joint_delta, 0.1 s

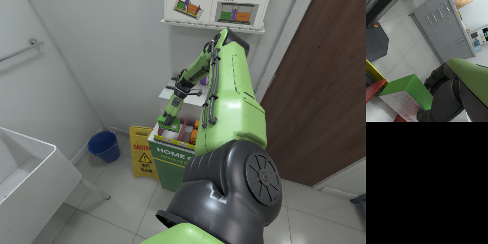R joints -58 108 71 62 12, 395 -497 976, 40 6 -91, -18 98 -1, 31, tips 15 26 124, 24 72 126, 7 72 125, -10 43 56. Torso joints 783. Base. Head -62 48. Camera 87 -71 1536, 31 -59 -74, -88 -47 0

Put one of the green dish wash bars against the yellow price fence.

R506495496509504486t501521494i499490498m499489497r500500500 B500500500 E501500
